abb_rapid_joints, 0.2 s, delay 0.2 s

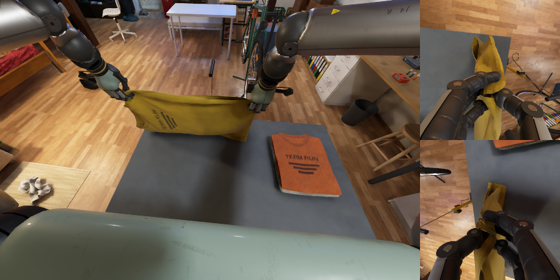R joints 121 28 -118 104 -66 3 -16, 607 -139 323, 34 0 -94, -94 -1 -34, 4, tips 0 -8 144, 23 0 146, 0 13 146, -23 -1 144. L joints 127 61 -122 100 -72 5 -53, 601 404 348, 35 0 -94, 94 -1 35, 1, tips 0 8 144, 23 5 142, 0 -10 149, -23 4 143. Torso joints 800. Base. Head 5 55. Camera 128 8 736, 57 5 -82, 9 -100 0
T_ROB_R: MoveAbsJ [120.6,28.3,-117.8,104.1,-65.5,3.3,-16.0], vmax, fine, tool0;
T_ROB_R: g_MoveTo 3.8;
T_ROB_R: Set_thumb [0.0,-8.2,143.6];
T_ROB_R: Set_index [23.0,-0.5,145.9];
T_ROB_R: Set_middle [0.0,13.3,146.1];
T_ROB_R: Set_ring [-23.0,-1.4,144.2];
T_ROB_L: MoveAbsJ [126.9,61.1,-121.5,99.7,-71.8,4.6,-53.5], vmax, fine, tool0;
T_ROB_L: g_MoveTo 0.6;
T_ROB_L: Set_thumb [0.0,8.2,143.6];
T_ROB_L: Set_index [23.0,5.4,142.3];
T_ROB_L: Set_middle [0.0,-10.1,148.9];
T_ROB_L: Set_ring [-23.0,3.6,143.4];
Set_torso [799.9];
Set_base [0.0,0.0,0.0];
Set_head [5.0,54.9];

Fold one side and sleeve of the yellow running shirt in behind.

T_ROB_R: MoveAbsJ [118.7,31.0,-117.9,111.4,-65.5,0.7,-12.0], vmax, fine, tool0;
T_ROB_R: g_MoveTo 0.0;
T_ROB_R: Set_thumb [0.0,7.3,135.3];
T_ROB_R: Set_index [23.0,-9.2,141.5];
T_ROB_R: Set_middle [0.0,3.4,142.6];
T_ROB_R: Set_ring [-23.0,-4.2,142.7];
T_ROB_L: MoveAbsJ [127.5,65.7,-124.2,107.6,-72.0,2.6,-50.6], vmax, fine, tool0;
T_ROB_L: g_MoveTo 0.0;
T_ROB_L: Set_thumb [0.0,-7.5,134.7];
T_ROB_L: Set_index [23.0,5.8,142.3];
T_ROB_L: Set_middle [0.0,7.8,141.0];
T_ROB_L: Set_ring [-23.0,6.2,142.4];
